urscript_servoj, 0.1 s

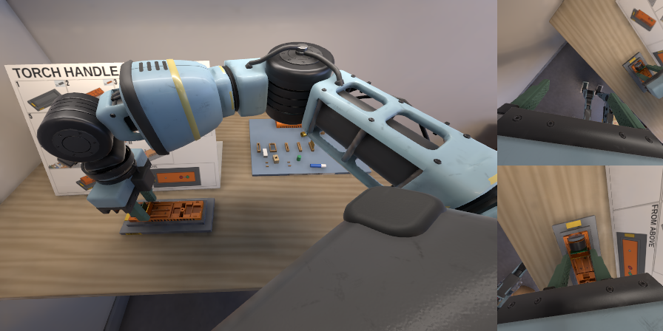R joints 131 8 -95 87 96 -86 21, 511 25 53, 0 0 -100, 84 -54 0, 37. L joints 156 54 -91 103 114 -109 53, 469 289 265, 0 0 -100, 0 -100 0, 110. Torso joints 272. Base. Head -34 48. Camera 219 -44 411, 55 -38 -74, -56 -83 0
servoj([2.2834, 0.1415, -1.6540, 1.5130, 1.6711, -1.5067, 0.3612]) # right
rq_move(169) # right
servoj([2.7291, 0.9365, -1.5852, 1.7984, 1.9953, -1.9005, 0.9317]) # left
rq_move(0) # left
set_torso([0.272])
set_base([0.000, 0.000, 0.0000])
set_head([-0.5994, 0.8402])

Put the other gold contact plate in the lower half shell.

servoj([2.3074, 0.1972, -1.6299, 1.5701, 1.6895, -1.5340, 0.3643]) # right
servoj([2.7295, 0.9346, -1.5852, 1.7982, 1.9956, -1.9006, 0.9332]) # left
set_base([0.000, 0.000, -0.0002])
